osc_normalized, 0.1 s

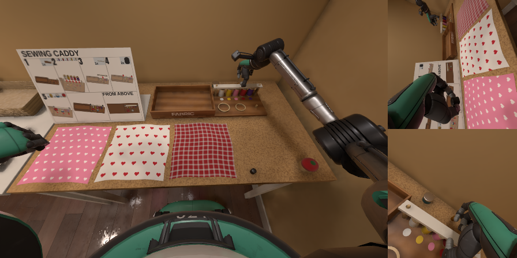R 677 -253 898, 0 0 -100, 100 0 0, 24, tips 16 19 106, 17 74 108, 6 43 74, -10 40 66, -21 39 60. L 308 433 964, 46 33 -82, -58 81 0, 6, tips 15 -33 124, 15 -62 125, 7 -45 65, -10 -42 58, -22 -41 53. Base. Camera 126 -3 1294, 57 -2 -82, -4 -100 0

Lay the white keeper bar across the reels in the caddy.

[0.000, 0.000, 0.019, 0.000, 0.000, 0.000, 0.50, 0.000, 0.000, 0.000, 0.000, 0.000, 0.000, 0.000, 0.000, 0.000, 0.000, 0.000, 0.000, 0.000, 0.000, 0.000, 0.050, -0.027, -0.008, 0.000, 0.000, 0.000, 1.00, 0.000, 0.000, 0.000, 0.000, 0.000, 0.000, 0.000, 0.000, 0.000, 0.000, 0.000, 0.000, 0.000, 0.000, 0.000, 0.000, 0.000, 0.000]
